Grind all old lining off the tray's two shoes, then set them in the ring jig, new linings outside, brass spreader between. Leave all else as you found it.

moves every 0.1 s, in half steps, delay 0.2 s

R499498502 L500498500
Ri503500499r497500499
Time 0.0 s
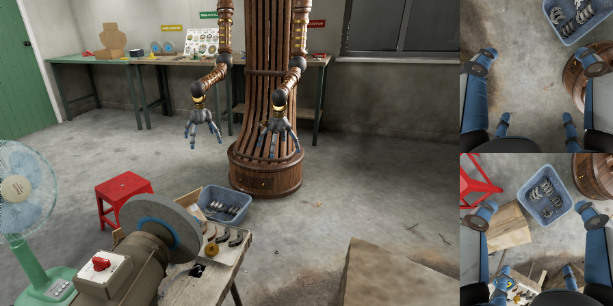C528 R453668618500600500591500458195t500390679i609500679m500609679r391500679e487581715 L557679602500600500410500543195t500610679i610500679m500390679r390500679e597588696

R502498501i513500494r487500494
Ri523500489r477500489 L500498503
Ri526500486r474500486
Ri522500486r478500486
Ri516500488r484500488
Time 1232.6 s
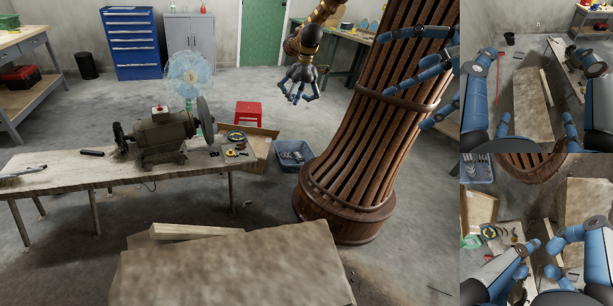C537 R579618497495600500433496426015t500500679i534500632m500534632r466500632e595569601 L601544377413550503465434566195t500610679i610500679m500390679r390500679e738576398

R508622552495516515500e544484558
R508622552494516513500e546488549
R509622554494518513500e544492539
R507620555494518513500e544496529
R506622553493516515500e547504519
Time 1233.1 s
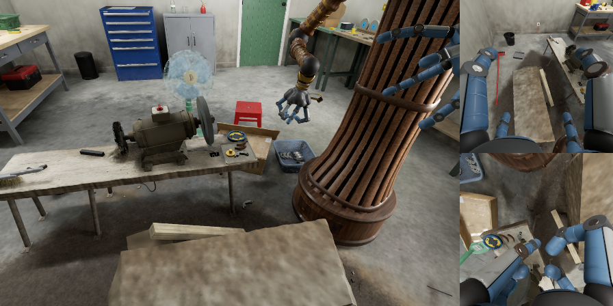C537 R580652511482598498423485438015t500500679i534500632m500534632r466500632e607565615 L601544377413550503464434566195t500610679i610500679m500390679r390500679e737576398

R506622553493516515500e551510511
R508622552492516513500e552516502
R508620552492516513500e553520494
R506620553492516513500e555524487
R505584537493512509500e538520486
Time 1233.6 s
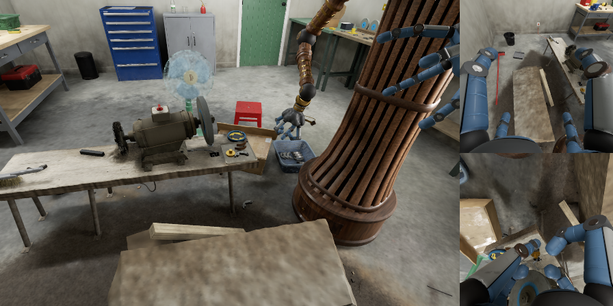C537 R582685526468595497417471452015t500500679i534500632m500534632r466500632e621568617 L601544377413550503464434566195t500610679i610500679m500390679r390500679e737576398

R504532516
hold
R500498500
hold
hold
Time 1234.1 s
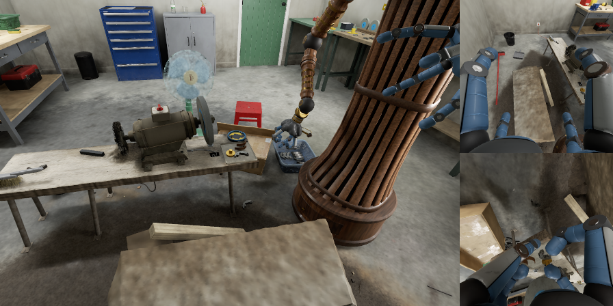C537 R582700532463593496416465459015t500500679i534500632m500534632r466500632e626571615 L601544377413550503464434566195t500610679i610500679m500390679r390500679e737576398

R500498500
R501496502
hold
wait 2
B496503500
B485512501
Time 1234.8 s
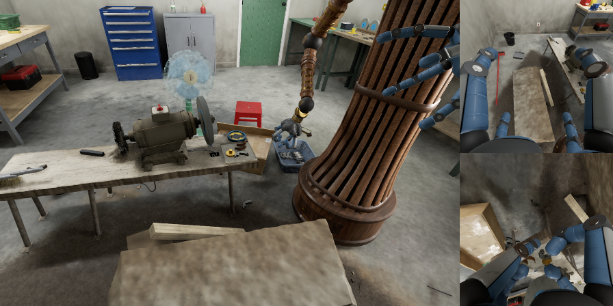C537 R582699532463593496416465459015t500500679i534500632m500534632r466500632e626571616 L601544377413550503464434566195t500610679i610500679m500390679r390500679e737576398

B473521502
B467526503
B468525503
B477518502
R496504499500500500500 B491508501
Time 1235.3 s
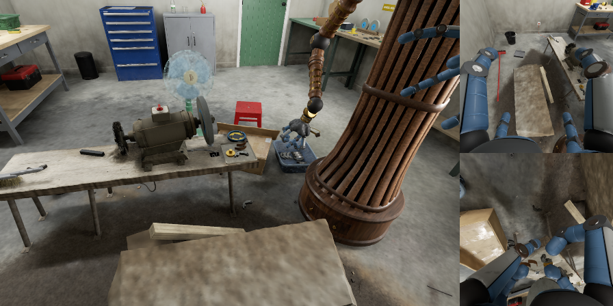C537 R602699531463593495416464459015t500500679i534500632m500534632r466500632e642570615 L622543376413549502464434566195t500610679i610500679m500390679r390500679e755576399

R494506500
hold
hold
hold
hold
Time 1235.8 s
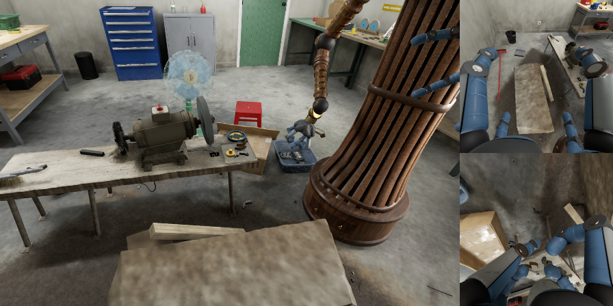C537 R601700531463593495416465458015t500500679i534500632m500534632r466500632e645571615 L620544376413550502464434566195t500610679i610500679m500390679r390500679e758576398

hold
hold
hold
hold
R459500504
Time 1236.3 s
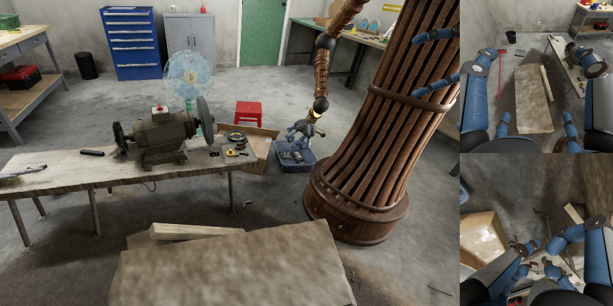C537 R602699531463593495416464458015t500500679i534500632m500534632r466500632e645571615 L621544376413550502464434566195t500610679i610500679m500390679r390500679e758576399

R417500507
R403500508500502500500e455498487
R409500507
R444498503
R482498502
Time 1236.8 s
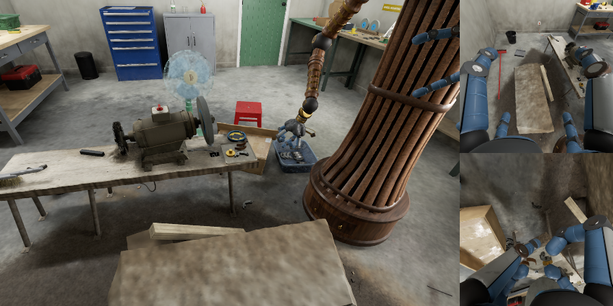C537 R583700532463593496416465459015t500500679i534500632m500534632r466500632e637570613 L621544376413550502464434566195t500610679i610500679m500390679r390500679e758576399

hold
hold
hold
hold
hold
R504500499
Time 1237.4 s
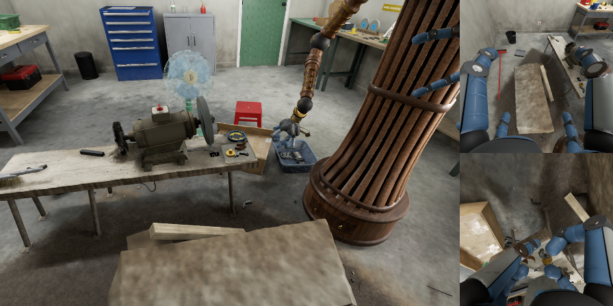C537 R580700533463593496416464459015t500500679i534500632m500534632r466500632e636570612 L621544376413550502464434566195t500610679i610500679m500390679r390500679e758576399

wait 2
R501498502
hold
L503500501
R502504499e496506499 L503506501e499506498
R502512499e496514499 L503512501e499512496
R500520500e497522499 L502518499e499520496
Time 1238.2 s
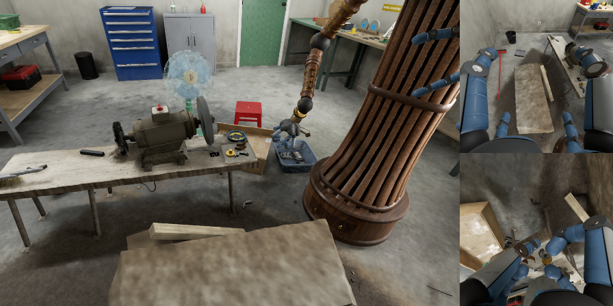C537 R581700533463593496416464459015t500500679i534500632m500534632r466500632e636571612 L621545376413550502464434566195t500610679i610500679m500390679r390500679e758577399

R500524500e499528498 L502524499e499526498
R502530499e499534498 L503532501e499532498
R503536501e499540498 L503536501e499538498
R501544502e499544498 L503542501e498542501
R500548500e500546494 L503548501e498546507
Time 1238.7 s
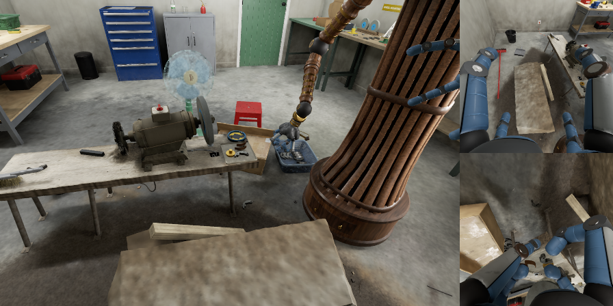C537 R581708533463593496416464459015t500500679i534500632m500534632r466500632e636579612 L621553376413550502464434566195t500610679i610500679m500390679r390500679e758585399

R502548499e500546494 L503548501e499546509
R502544499e501544496 L504544499e499542503
R501540502e499542498 L504540499e499540496
R501540502e499542498 L503542501e499540498
R501538502e498540501 L501540502e499538496
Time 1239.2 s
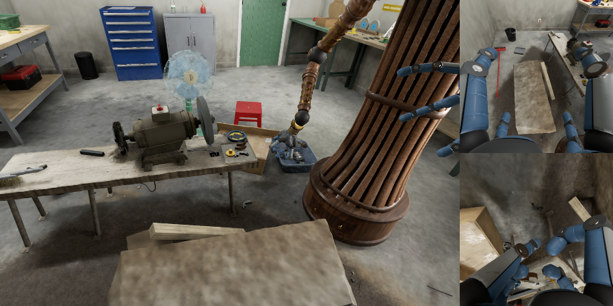C537 R581721532463593496416464459015t500500679i534500632m500534632r466500632e636591611 L622565376413550502464434566195t500610679i610500679m500390679r390500679e758597400

R502538499e498540501 L503538501e499538496
R500540500e499542498 L503540501e499540498
R500538500e499542498 L502538499e499540496
R501540502e500542500 L502540499e499540498
R503540501e500542500 L503540501e499540498
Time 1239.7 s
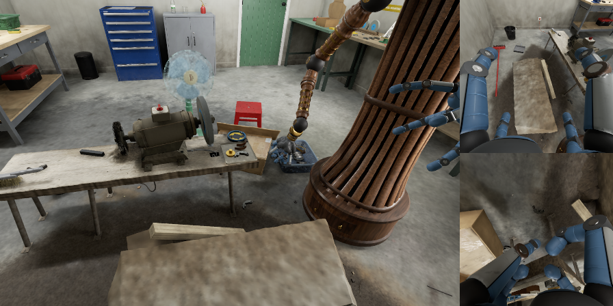C537 R581733532463593496416464459015t500500679i534500632m500534632r466500632e636602611 L621578376413550502464434566195t500610679i610500679m500390679r390500679e758608400

R502542499e499542498 L503542501e500542500
R500540500e497542499 L503540501e499540498
R500538500e498540501 L503538501e499540496
R501540502e500542500 L503540501e499540498
R503540501e499542498 L502540499e499540498
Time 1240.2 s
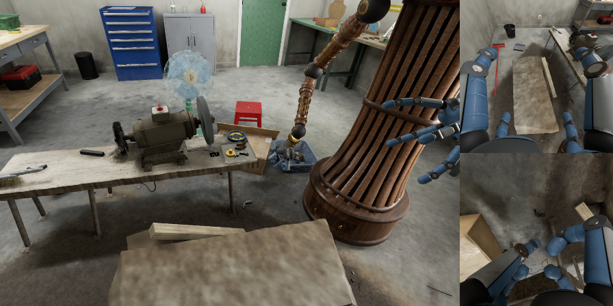C537 R581745533463593496416464459015t500500679i534500632m500534632r466500632e636613611 L622589376413550502464434566195t500610679i610500679m500390679r390500679e758620400

R502538499e499542498 L502540499e499540498
R500538500e499542498 L503538501e499540496
R500542500e499542498 L503540501e497542499
R500540500e499542498 L503540501e499540498
R502538499e498540501 L502538499e499540496
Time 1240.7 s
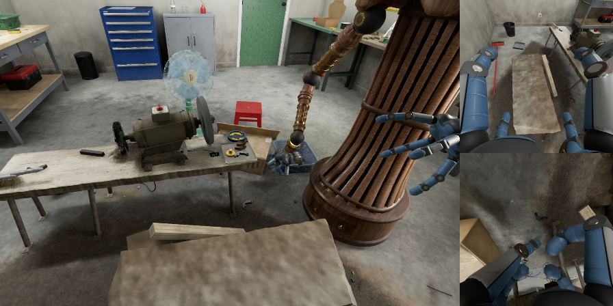C537 R581755533463593496416464459015t500500679i534500632m500534632r466500632e636625611 L622599376413550502464434566195t500610679i610500679m500390679r390500679e758631400

R501540502e498542501 L502540499e499540498
R500540500e500542500 L501540502e499540498
R500540500e499542498 L503540501e499540498
R502540499e499542498 L503540501e500540500
R502538499e500540500 L502538499e499540498
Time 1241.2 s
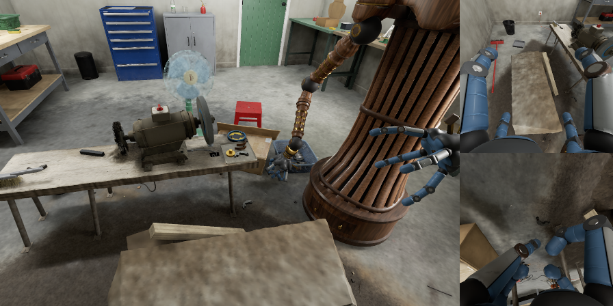C537 R581766533463593496416464459015t500500679i534500632m500534632r466500632e636636611 L622610376413550502464434566195t500610679i610500679m500390679r390500679e758642400

R500540500e499542498 L502540499e498540501
R501540502e499542498 L503542501e500540500
R500538500e498540501 L503540501e499540498
R500538500e498540501 L502538499e499540496
R500538500e500542500 L500538500e499540496
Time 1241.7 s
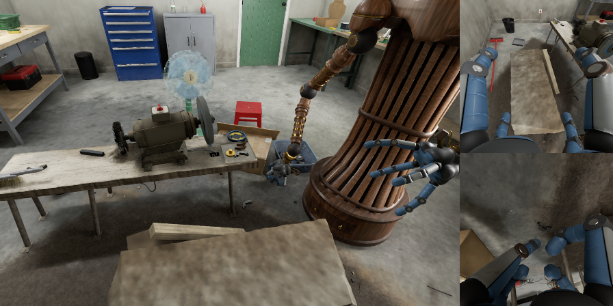C537 R581778533463593496416464459015t500500679i534500632m500534632r466500632e636647611 L622622376413550502464434566195t500610679i610500679m500390679r390500679e758653401

R500540500e500542500 L501540502e499540496
R502540499e499542498 L503540501e499542498
R502542499e499542498 L502540499e500542500
R500538500e500540500 L502538499e499540498
R500534500e499538503 L503534501e499536492
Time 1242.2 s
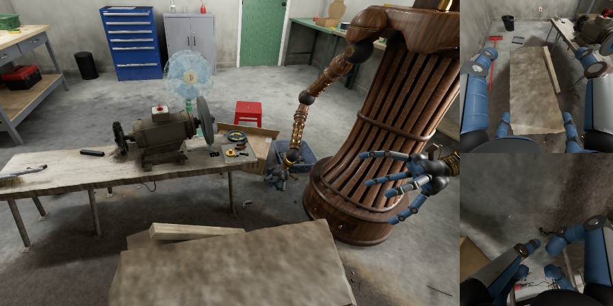C537 R581789532463593496416464459015t500500679i534500632m500534632r466500632e636658611 L622633376413550502464434566195t500610679i610500679m500390679r390500679e758665400

R501526502e496534506 L503528501e501532485
R500520500e498526505 L502520499e500524489
R500512500e500516500 L502512499e499514496
R500506500 L501506502e498506501
hold
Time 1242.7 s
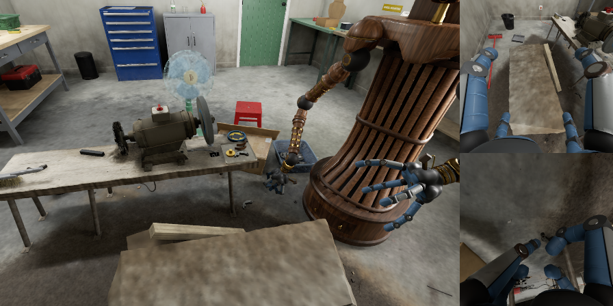C537 R581796533463593496416464459015t500500679i534500632m500534632r466500632e636666612 L622640376413550502464434566195t500610679i610500679m500390679r390500679e758672398

hold
R496504499
R464518496
R431532493
R419540493e457516452
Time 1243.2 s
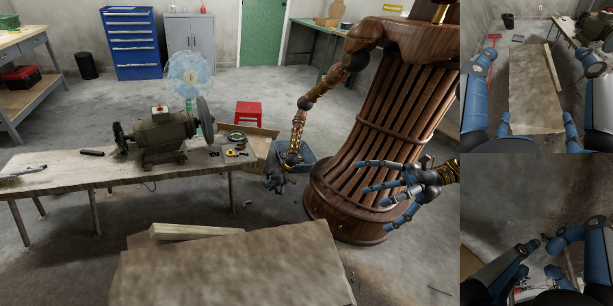C537 R578798532463593496416464459015t500500679i534500632m500534632r466500632e635667610 L622640376413550502464434566195t500610679i610500679m500390679r390500679e758672398

R417540494e453514447
R415540495e456514444
R421538493e457514441
R437538495
R458538496
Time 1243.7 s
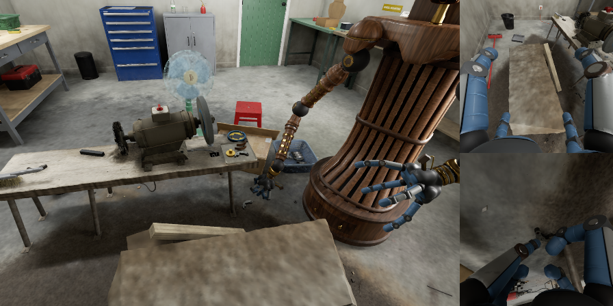C537 R555809531463593496416465459015t500500679i534500632m500534632r466500632e623672596 L621640376413550502464434566195t500610679i610500679m500390679r390500679e758672398

R478534499
R491530499
R498528501
R500526500e509514471
R500514500e510512480
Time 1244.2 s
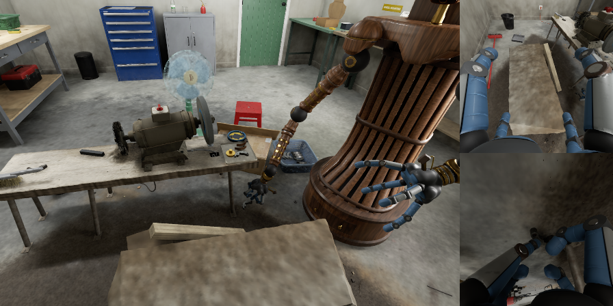C537 R549819530463593496416465459015t500500679i534500632m500534632r466500632e620675585 L621640376413550502464434566195t500610679i610500679m500390679r390500679e758672398

R501504502
hold
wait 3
R500498500
R497498499
hold
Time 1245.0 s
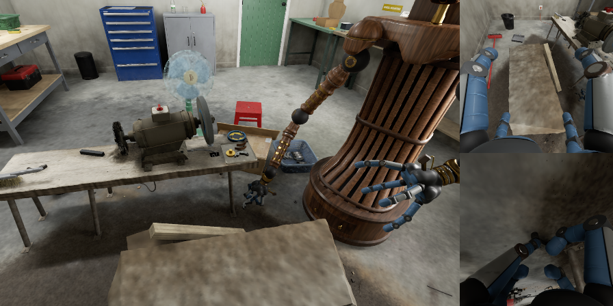C537 R549821530463593496416464459015t500500679i534500632m500534632r466500632e622676583 L621640376413550502464434566195t500610679i610500679m500390679r390500679e758672399

R500498500
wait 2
R501504502
R501508502
hold
R500502500
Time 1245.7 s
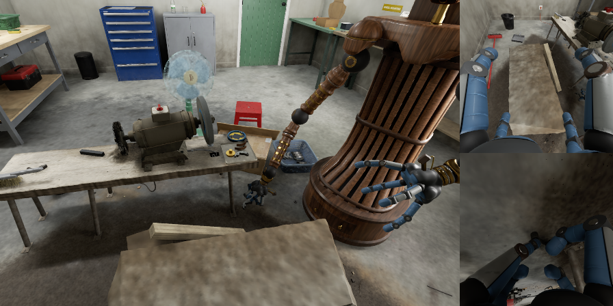C537 R549821530463593496416464459013t500502678i534500632m500534632r466500632e621677582 L622640376413550502464434566195t500610679i610500679m500390679r390500679e758672399

R500502500t500496502
hold
Rt500495503
Rt500494503
hold
Rt500493504
Rt500493504
R504502501
R510502503t500492504
R515502505
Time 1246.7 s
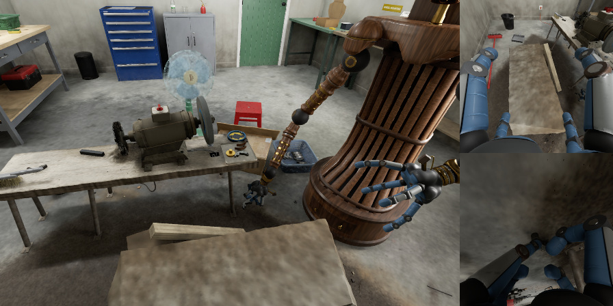C537 R549822530462593495416464459012t500503677i534500632m500534632r466500632e622677582 L622640376413550502464434566195t500610679i610500679m500390679r390500679e758672399

R522502507t500491505
R531502510t500490505
R539502514
R544502516t500499500
R546498515t500505497
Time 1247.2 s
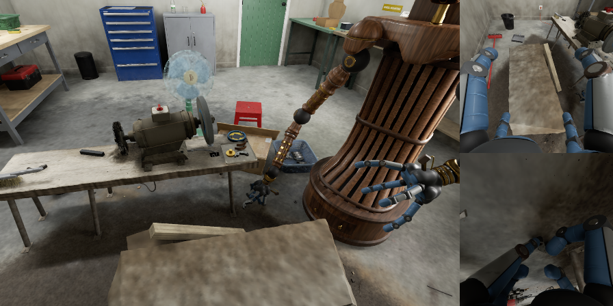C537 R556822533462593496416464459021t500494682i534500632m500534632r466500632e627677586 L621640376413550502464434566195t500610679i610500679m500390679r390500679e758672399

R548498516t500506497e525498527
R551500518t500504498e523496528
R554500519
R553498517
R551500518
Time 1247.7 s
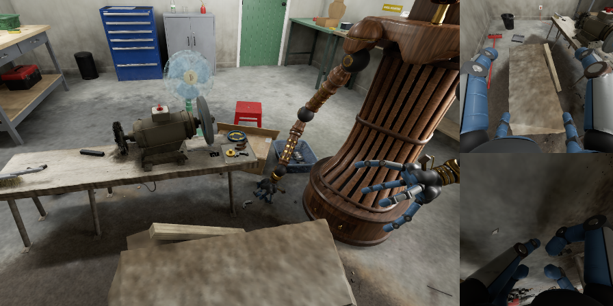C537 R569822537462592496416464459015t500499679i534500632m500534632r466500632e636677594 L621640376413550502464434566195t500610679i610500679m500390679r390500679e758672398

R551500518
R549500518
R547500517e518494521
R541500515
R536498512
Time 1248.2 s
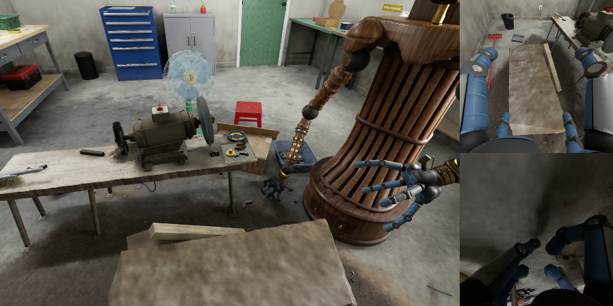C537 R583822542462592496416464459015t500500679i534500632m500534632r466500632e644676600 L622640376413550502464434566195t500610679i610500679m500390679r390500679e758672398

R527498509
R519500506
R510500505
hold
hold
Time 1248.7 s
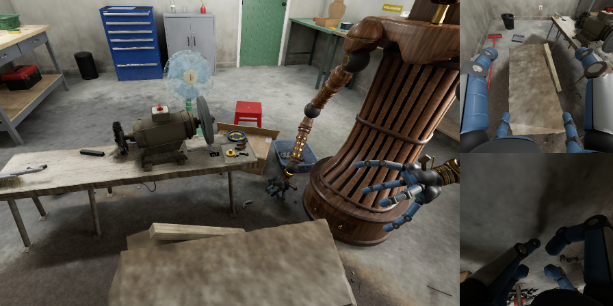C537 R590822544462593496416464459015t500500679i534500632m500534632r466500632e648675603 L621640376413550502464434566195t500610679i610500679m500390679r390500679e758672398

hold
R500480500501500497500
R496462499501500496500
R483456495501500485500
R470458494505500473500e404466518
R462458490504500464500e395466504
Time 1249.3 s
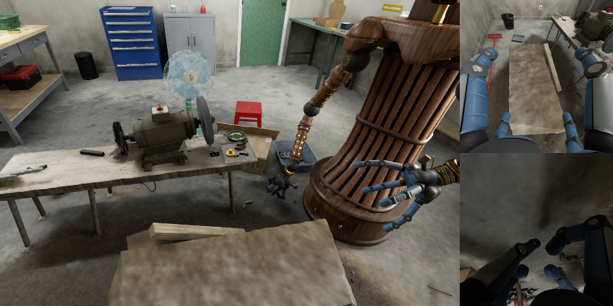C537 R589817544465594496415467459015t500500679i534500632m500534632r466500632e643671608 L621640376413550502464434566195t500610679i610500679m500390679r390500679e758672398

R459460487503500463500e419480489
R457462486505500460500e446496475
R471474489504500469500e467504474
R487488494e486502486
R497496499499500498500
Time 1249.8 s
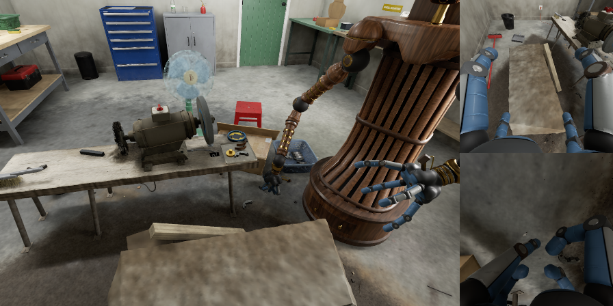C537 R580806541499600501409500458015t500500679i534500632m500534632r466500632e625667605 L621640376413550502464434566195t500610679i610500679m500390679r390500679e758672398

hold
hold
Re511508496
Re527516492
Re536520489
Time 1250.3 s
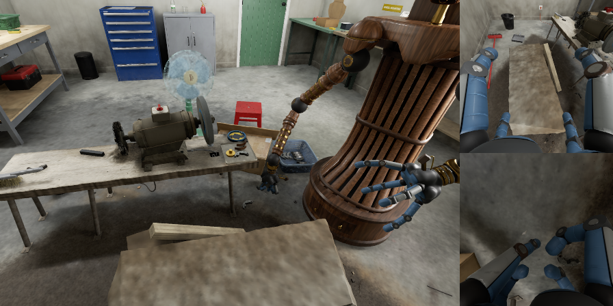C537 R579806541501600500409501458015t500500679i534500632m500535632r466500632e625668605 L621640376413550502464434566195t500610679i610500679m500390679r390500679e758672398

Re538522486
Re538522486
Re537522485
Re538520482
Re536520481
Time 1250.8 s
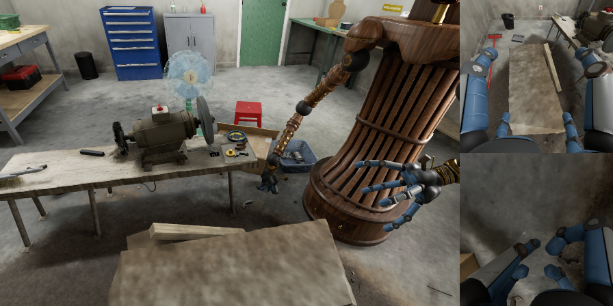C537 R579806541501600500409501458015t500500679i534500632m500535632r466500632e636673602 L621640376413550502464434566195t500610679i610500679m500390679r390500679e758672398

Re535520479
Re534520477
Re534518475
Re531518474
Re531516474
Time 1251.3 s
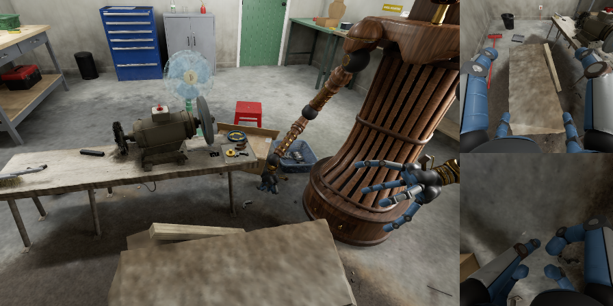C537 R579806541501600500409501458015t500500679i534500632m500535632r466500632e645678597 L621640376413550502464434566195t500610679i610500679m500390679r390500679e758672398

Re528516473
Re528516473
Re528516471
Re525514470
Re523512470
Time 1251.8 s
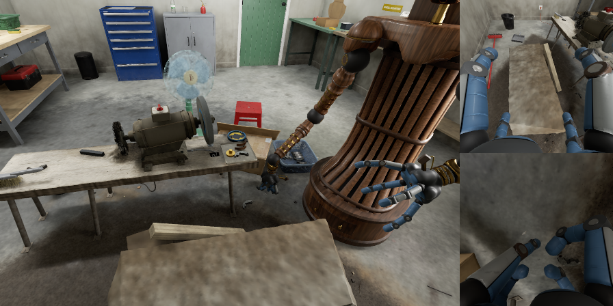C537 R579806541500600500409500458015t500500679i534500632m500535632r466500632e654682590 L621640376413550502464434566195t500610679i610500679m500390679r390500679e758672398

Re523512470
Re521512471
Re519512470
Re519510470
Re517508470
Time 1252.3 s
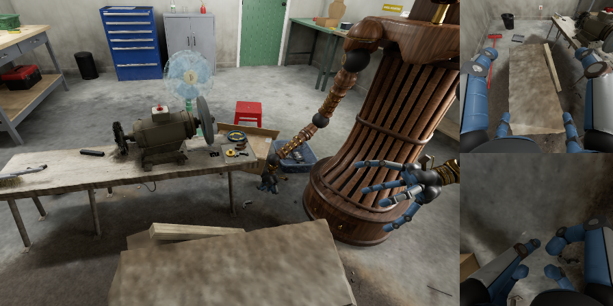C537 R579806541500600500409500458015t500500679i534500632m500535632r466500632e660685583 L622640376413550502464434566195t500610679i610500679m500390679r390500679e758672398

Re515508471
Re513508472
Re511508473
Re511506473
Re509506473
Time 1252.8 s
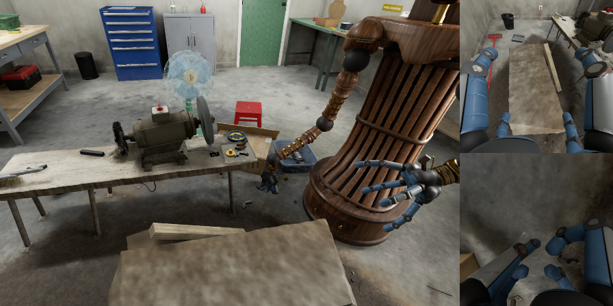C537 R579806541500600500409500458015t500500679i534500632m500535632r466500632e664687575 L622640376413550502464434566195t500610679i610500679m500390679r390500679e758672398

Re508506476
Re508504476
Re506504476
R500500500e506504476
Re505504479
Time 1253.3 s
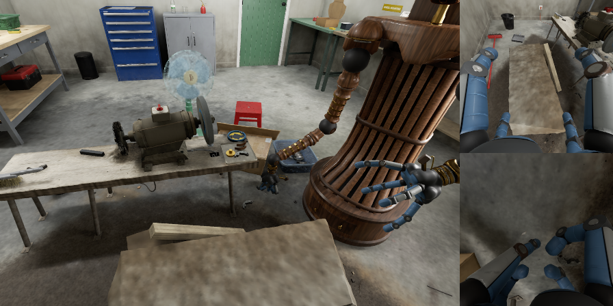C537 R579806541500600500409500458015t500500679i534500632m500535632r466500632e667688569 L622640376413550502464434566195t500610679i610500679m500390679r390500679e758672399

Re505504479
hold
Re504502482
hold
Re503502480
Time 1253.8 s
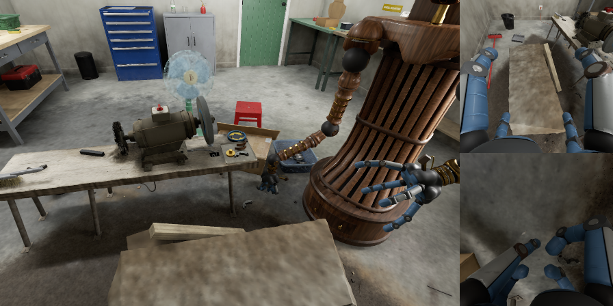C537 R579806541500600500409500458015t500500679i534500632m500535632r466500632e669689565 L622640376413550502464434566195t500610679i610500679m500390679r390500679e758672398

hold
Re504502482
R485500495501484504500
R455504488502456510500e480504473
R436508483503434514500
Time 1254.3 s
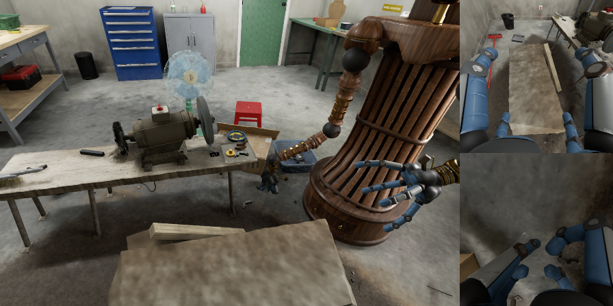C537 R579806541500600500410500457015t500500679i534500632m500535632r466500632e669689560 L622640376413550502464434566195t500610679i610500679m500390679r390500679e758672398

R432508482505428515500
R434508481508428516500
R432508482509430518500
R432508482511430517500
R433508484513430519500
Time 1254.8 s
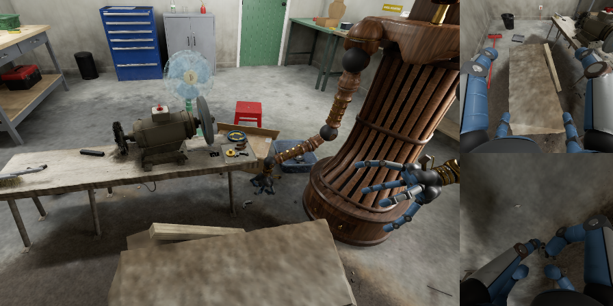C537 R559809536485599500458494410015t500500679i534500632m500535632r466500632e660690553 L622640376413550502464434566195t500610679i610500679m500390679r390500679e758672398

R432508482517430517500
R432508482519430517500
R432508482521432518500
R432512482523432517500
R443518484520444514500
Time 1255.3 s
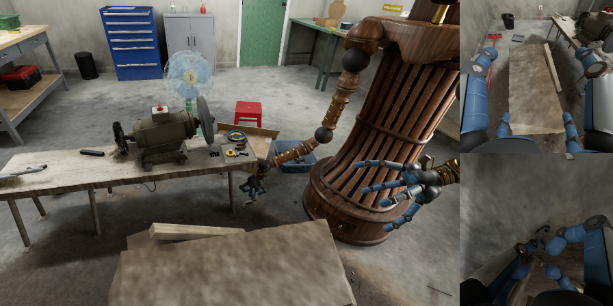C537 R542811532472596500517505402015t500500679i534500632m500535632r466500632e648689544 L622640376413550502464434566195t500610679i610500679m500390679r390500679e758672398

R467528491512466510500
R486534497506486506500
R497534499
R501534502500500500500
R503536501
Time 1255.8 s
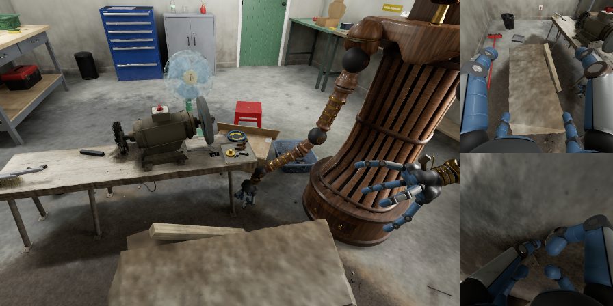C537 R531818529463593501549520415015t500500679i534500632m500535632r466500632e636686538 L622640376413550502464434566195t500610679i610500679m500390679r390500679e758672398

R502526499
R502510499
hold
R501498502
hold
